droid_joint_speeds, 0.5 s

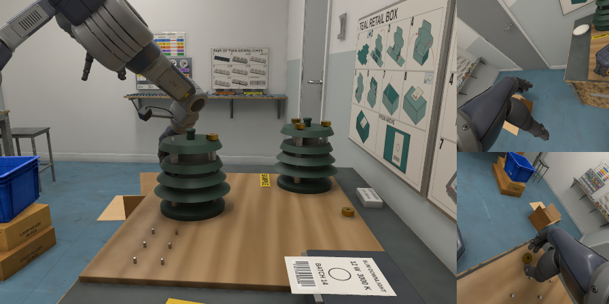R joints 13 42 -74 41 86 -46 -74, 501 -3 44, 0 0 -100, 16 99 0, 34, tips 14 23 124, 24 71 125, 7 71 125, -10 40 66, -21 39 60. L joints 18 9 0 119 11 -92 -14, 436 274 289, 0 0 -100, -100 0 0, 96, tips 15 12 123, 21 -106 124, 4 -106 125, -13 -107 122, -28 -104 102. Torso joints 758. Base. Camera 67 -813 321, 60 76 -25, 79 -62 0

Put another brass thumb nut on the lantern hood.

[-0.08, -0.02, 0.07, -0.15, 0.08, 0.02, -0.15, 0.65, 0.000, 0.000, 0.000, 0.000, 0.000, 0.000, 0.000, 0.000, 0.000, 0.000, 0.000, 0.000, 0.000, 0.000, 0.000, 0.00, 0.00, 0.00, 0.00, 0.00, 0.00, 0.00, 0.00, 0.000, 0.000, 0.000, 0.000, 0.000, 0.000, 0.000, 0.000, 0.000, 0.000, 0.000, 0.000, 0.000, 0.000, 0.000, 0.000, 0.000, 0.000, 0.000]
